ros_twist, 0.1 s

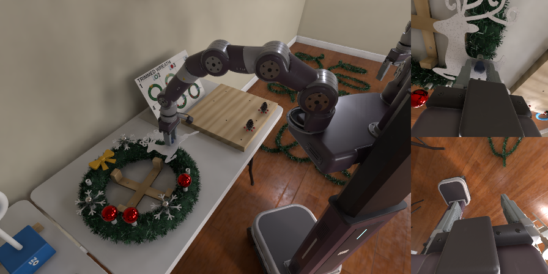R 316 -439 1066, 0 0 -100, 0 -100 0, 94. L 353 603 891, -1 4 -100, 77 -63 -3, 37. Base. Camera -425 671 1652, 69 -20 -70, -28 -96 0

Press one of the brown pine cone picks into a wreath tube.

right_twist: {linear: {x: 0.000, y: 0.000, z: 0.000}, angular: {x: 0.00, y: 0.00, z: 0.00}}
right_gripper: {position: 0.094}
left_twist: {linear: {x: 0.007, y: -0.004, z: 0.013}, angular: {x: 0.00, y: 0.00, z: 0.00}}
left_gripper: {position: 0.037}
cmd_vel: {linear: {x: 0.000, y: 0.000}, angular: {z: 0.00}}
